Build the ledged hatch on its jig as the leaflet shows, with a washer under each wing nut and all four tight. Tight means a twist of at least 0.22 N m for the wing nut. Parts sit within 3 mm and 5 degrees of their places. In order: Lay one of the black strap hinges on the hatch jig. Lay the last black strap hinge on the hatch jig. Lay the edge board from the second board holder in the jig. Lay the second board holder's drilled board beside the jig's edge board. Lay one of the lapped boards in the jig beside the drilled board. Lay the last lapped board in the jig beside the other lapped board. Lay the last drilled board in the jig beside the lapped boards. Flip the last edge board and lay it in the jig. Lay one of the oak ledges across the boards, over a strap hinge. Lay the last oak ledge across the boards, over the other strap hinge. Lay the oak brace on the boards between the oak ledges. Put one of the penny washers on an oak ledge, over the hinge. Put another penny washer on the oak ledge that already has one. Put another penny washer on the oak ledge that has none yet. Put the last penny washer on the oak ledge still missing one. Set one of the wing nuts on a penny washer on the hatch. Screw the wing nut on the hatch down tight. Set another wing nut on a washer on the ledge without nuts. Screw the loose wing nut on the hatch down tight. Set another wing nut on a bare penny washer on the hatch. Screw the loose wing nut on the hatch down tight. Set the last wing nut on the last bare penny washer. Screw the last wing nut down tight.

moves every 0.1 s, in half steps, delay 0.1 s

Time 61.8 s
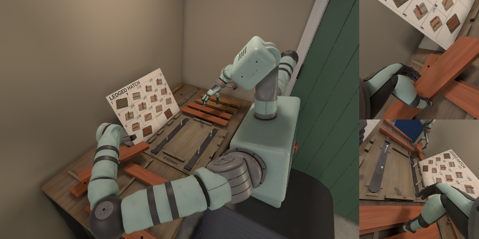C537 R549648483500600500405500468070t512498604i518580605m503581605e639581482 L437656386510599488560484422053t512493605i518428605m503427605e464612300

L571490530499536496500
L571490530499536496500
L571490528498536498500
L569490527498536498500
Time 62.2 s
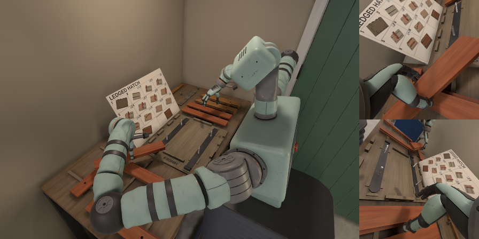C537 R549648483500600500405500468070t512498604i518580605m503581605e639581481 L452655392508598484536482408053t512493605i518428606m503428605e462613304

L569488527498536498500
L569488525498536498500
L569490525496536497500
L571490528496536497500
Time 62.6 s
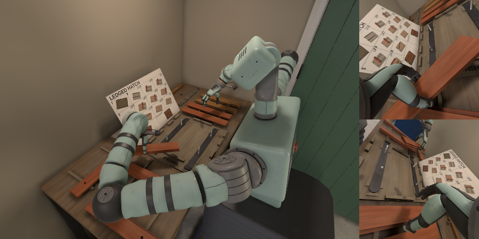C537 R549648483500600500405500468070t512498604i518580605m503581605e639581481 L467653398504598480509480402053t512493605i518428606m503428605e461613311

L571490528498536498500t503478497i500514499
L569488527498534498500
L569488525498534498500
L569492525498536500500
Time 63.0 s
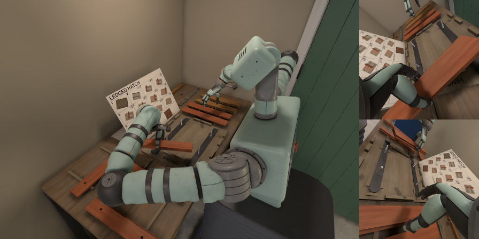C537 R549648483500600500405500468070t512498604i518580605m503581605e639581481 L483652405500597477482478404053t513493605i518428606m503428605e460614322

L569492525498536500500
L564512523498532500500
L554544519498528500500
L539558513498520500500e518556531
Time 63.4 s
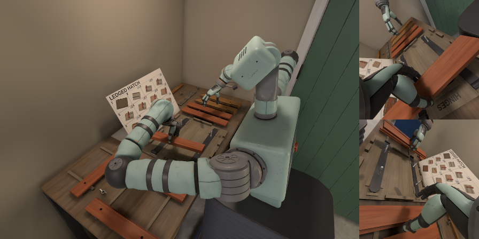C537 R549648483500600500405500468070t512498604i518580605m503581605e639581481 L497652411493597476457476413053t514493605i518428606m503428605e461615335

L518554504500510498500e515552510
L504536499e508532499
L503514496t500478497
hold
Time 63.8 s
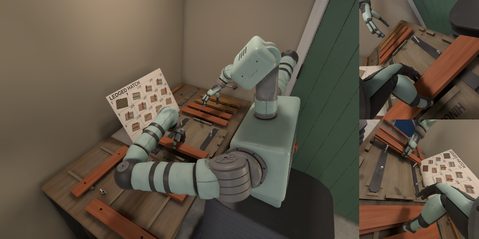C537 R549648483500600500405500468070t512498604i518580605m503581605e639581482 L502663413492597476448475418053t514493605i518428606m503428605e464624339

hold
hold
hold
hold
L499498496
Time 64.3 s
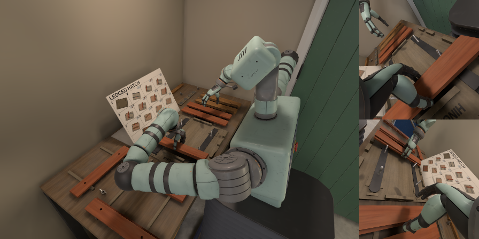C537 R549648483500600500405500468070t512498604i518580605m503581605e639581481 L503664413492597476448476418053t513493605i518428606m503428605e464625339

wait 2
L500496498
hold
L500498498
L500508498
L501518496
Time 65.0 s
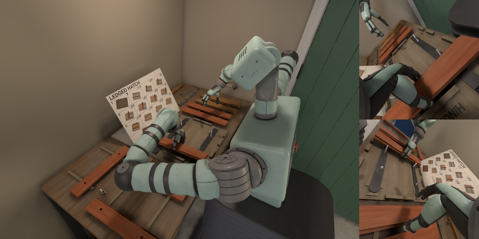C537 R549648483500600500405500468070t512498604i518580605m503581605e639581481 L502665413492597476448476418053t513493605i518428606m503428605e464625338

L498516498
L496510499
L498504500500500502500
L498502498501500504500
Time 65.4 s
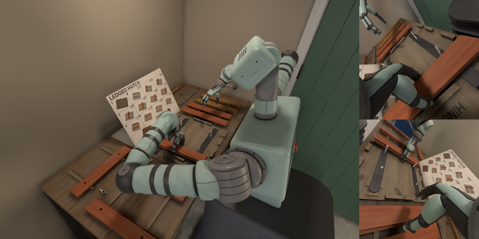C537 R549648483500600500405500468070t512498604i518580605m503581605e639581481 L502669413492597476448476418053t513493605i518428606m503428605e465628338

L500502498503500504500
L502504498505500507500t500483498i499511499m500506499
Lt500494500i500504500m500502500
Lt500501500i500499500m500499500
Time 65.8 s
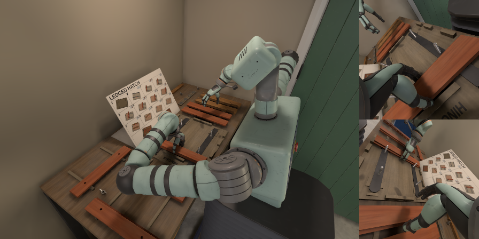C537 R549648483500600500405500468070t512498604i518580605m503581605e639581482 L502670413488597478449475417053t513493605i518428606m503428605e465628338

Lt500501500i500499500m500499500
Lt500501500i500498500m500498500
L501498496t500502500i500498500m500497500
Lt500503500i500496500m500496500
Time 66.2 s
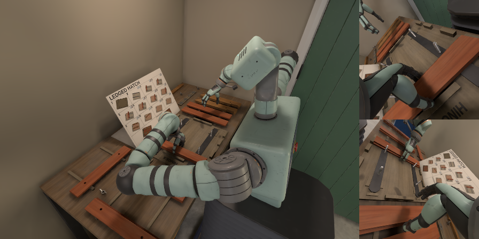C537 R549648483500600500405500468070t512498604i518580605m503581605e639581482 L502670413488597479449475417057t513496605i518426605m503426605e465629338

Li500497500m500497500
hold
L497496494
L495496489
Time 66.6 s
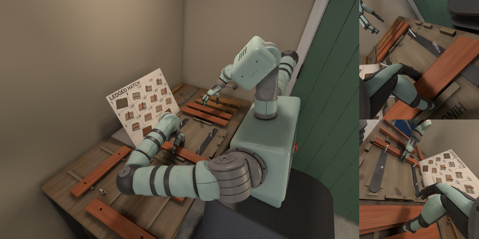C537 R549648483500600500405500468070t512498604i518580605m503581605e639581482 L501670413488597479449475417063t513498605i518423606m503422605e465629337

L496498487i499500500
L495498489
L500498498
L505498505
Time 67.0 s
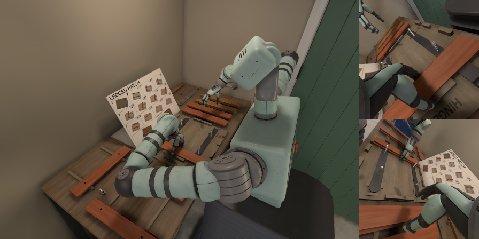C537 R549648483500600500405500468070t512498604i518580605m503581605e639581481 L500670411488597479450475417065t513499605i518421605m503421605e465628335

L505496505m500501500
hold
hold
hold
L498470498t500503500i500497500m500497500
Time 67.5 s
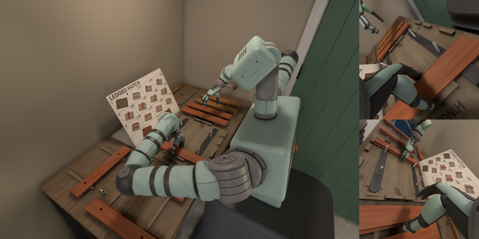C537 R549648483500600500405500468070t512498604i518580605m503581605e639581482 L501670413487597479449475417064t513499605i518422606m503422605e465628337

L493444495500496500500
L473438488502486500500
L454442482502474498500
L440464478502468498500
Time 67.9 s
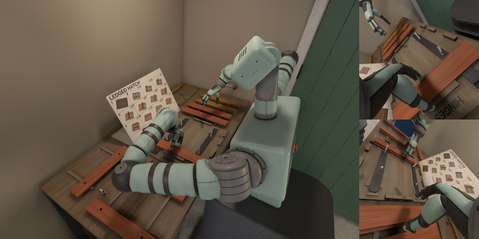C537 R549648483500600500405500468070t512498604i518580605m503581605e639581481 L498661412488597479454476415069t513501605i518420606m503419605e463621335

L435488475502466498500e494496453
L432498477502464500500e498504453
L432500477502464500500
L432498477504464501500
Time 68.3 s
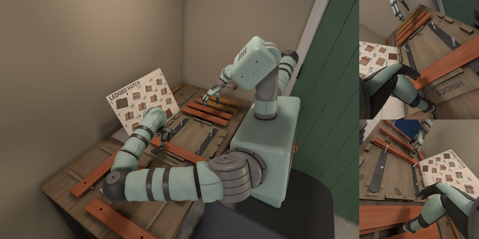C537 R549648483500600500405500468070t512498604i518580605m503581605e639581481 L486657407495597478474477406070t513502605i518420606m503419605e461618325

L435498475504464501500
L435498475502464500500
L435498475502464502500
L435500475504464503500
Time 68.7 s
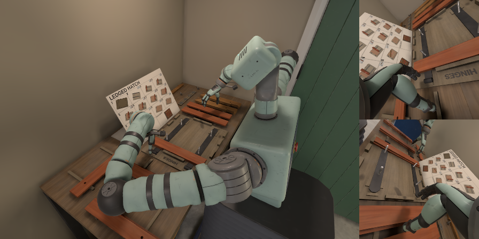C537 R549648483500600500405500468070t512498604i518580605m503581605e639581482 L469657402502598480504480402070t513502605i518420606m503419605e461617315

L434500477504464503500
L434498477504464503500
L435498475504464503500
L435498475502464502500
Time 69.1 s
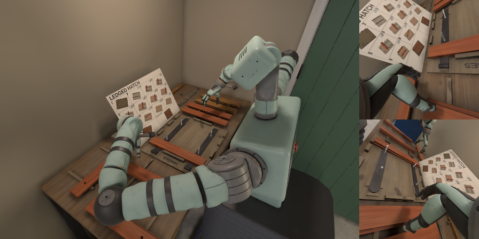C537 R549648483500600500405500468070t512498604i518580605m503581605e639581482 L454658397506598483532482407070t513502605i518420606m503419605e462615309

L435498475502464502500
L436498477504464503500
L436498477504464503500
L435498475501464504500
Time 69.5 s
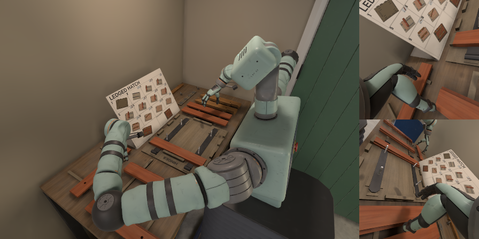C537 R549648483500600500405500468070t512498604i518580605m503581605e639581482 L440658392509599488557484419070t513502605i518420606m503419605e462614306

L435498475501466504500
L436498477501466504500
L440502478501466504500
L458514482502476502500
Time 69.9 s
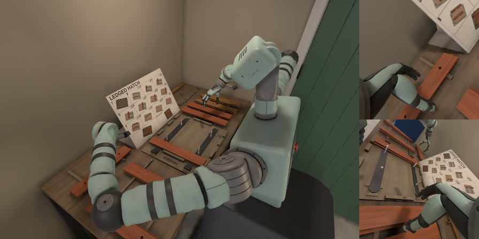C537 R549648483500600500405500468070t512498604i518580605m503581605e639581482 L427658388511599491574486435070t513502605i518420606m503419605e462613306

L475522489502486502500
L491516495500494502500
hold
hold
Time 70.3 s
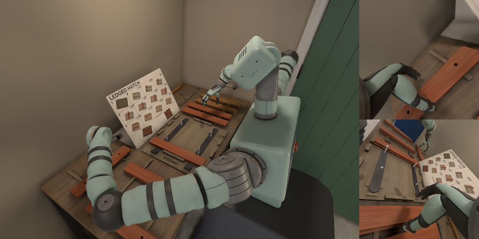C537 R549648483500600500405500468070t512498604i518580605m503581605e639581481 L418662385511599493584488448070t513502605i518420606m503419605e462615306

hold
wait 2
L502496500
hold
hold
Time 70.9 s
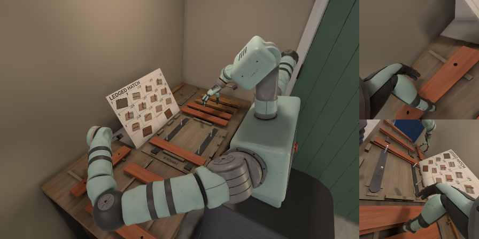C537 R549648483500600500405500468070t512498604i518580605m503581605e639581482 L418662385510599493584488447070t513502605i518420606m503419605e462615307

hold
L502514498
L503530496500498500500
L503534496
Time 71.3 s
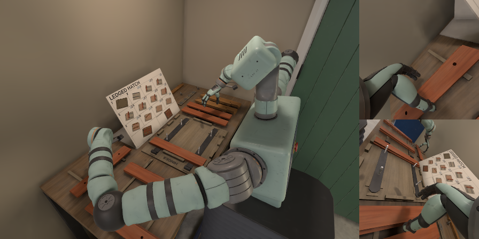C537 R549648483500600500405500468070t512498604i518580605m503581605e639581482 L418665385510599493584488448070t513502605i518420606m503419605e462616307

L503530496
L502526498
L502522498
L502510498
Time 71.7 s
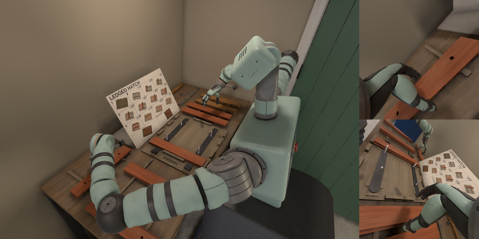C537 R549648483500600500405500468070t512498604i518580605m503581605e639581482 L419672385510599493585488448070t513502605i518420606m503419605e463620307

L500500498
hold
Lt500496500i500504500m500505500
hold
Lt500496500i500504500
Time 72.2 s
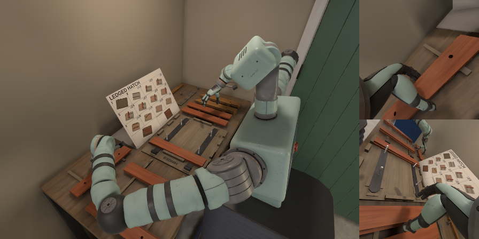C537 R549648483500600500405500468070t512498604i518580605m503581605e639581481 L418673385510599493585488448066t513500605i518422606m503421605e463621307

Lt499496500i500504500m500505500
Lt499496500i500504500m500505500
Li500504500m500505500
Lt500497500i500504500m500502500
